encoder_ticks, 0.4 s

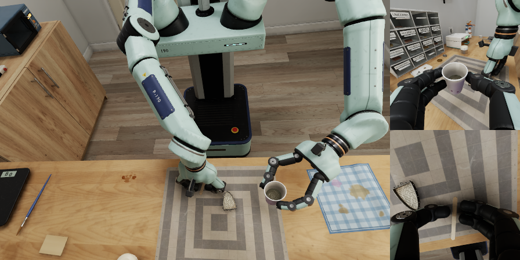R joints -7 85 24 38 157 -83 -18, 763 -5 8, 0 0 -100, -28 -96 0, 17, tips 0 -20 157, 15 19 159, -15 19 159. L joints 17 62 -6 69 58 66 -61, 830 204 138, 52 -78 -34, -83 -56 0, 41, tips 0 33 176, 15 -31 178, -15 -30 178. Torso joints 533. Camera 1044 85 744, -57 -14 -81, -5 99 -14
1966,3017,2323,2476,3830,1100,1847,17,0,-20,157,15,19,159,-15,19,159,2237,2758,1975,2833,2712,2802,1351,41,0,33,176,15,-31,178,-15,-30,178,533

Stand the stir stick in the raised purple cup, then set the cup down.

1967,3026,2325,2466,3827,1101,1844,21,0,-23,159,15,21,160,-15,21,160,2237,2759,1975,2832,2711,2803,1352,37,0,31,176,15,-29,178,-15,-29,178,532
